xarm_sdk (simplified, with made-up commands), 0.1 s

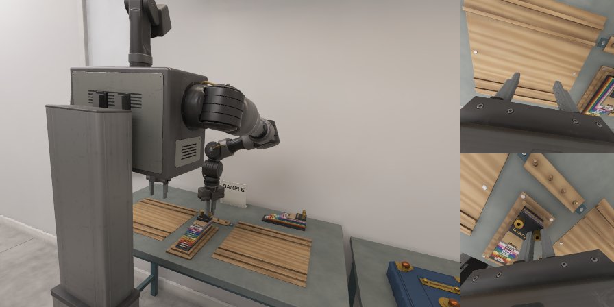R 404 -60 941, 0 0 -100, 82 -58 0, 15. L 380 221 973, 0 0 -100, 6 -100 0, 68. Base. Camera -495 -549 1437, 89 41 -21, 43 -90 7
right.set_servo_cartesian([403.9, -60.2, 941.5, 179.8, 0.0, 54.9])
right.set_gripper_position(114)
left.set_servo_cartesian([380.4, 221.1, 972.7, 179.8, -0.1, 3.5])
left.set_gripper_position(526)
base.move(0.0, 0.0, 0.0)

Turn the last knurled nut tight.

right.set_servo_cartesian([404.1, -60.1, 941.4, 179.8, 0.0, 24.9])
right.set_gripper_position(54)
left.set_servo_cartesian([380.0, 221.5, 972.8, 179.9, -0.1, 3.5])
base.move(0.1, 0.0, 0.0)
